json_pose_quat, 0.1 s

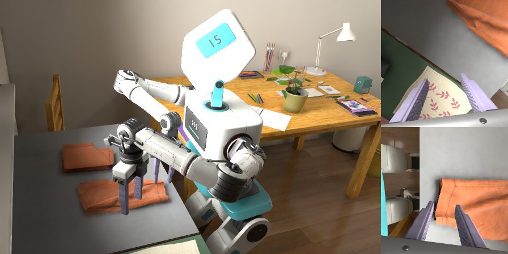R 268 9 849, 7 0 -100, 99 -10 7, 45. L 448 229 958, 0 0 -100, -71 -70 0, 69. Base. Camera 670 1104 1739, -36 -80 -49, -92 37 8
{"right": {"position": [0.268, 0.009, 0.849], "rotation": [0.025, 0.742, 0.669, 0.026], "gripper": 0.045}, "left": {"position": [0.448, 0.229, 0.958], "rotation": [0.001, 0.922, -0.387, -0.002], "gripper": 0.069}, "base": [0.000, 0.000, 0.000]}

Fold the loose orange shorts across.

{"right": {"position": [0.267, 0.010, 0.845], "rotation": [0.029, 0.743, 0.668, 0.029]}, "left": {"position": [0.447, 0.229, 0.958]}}
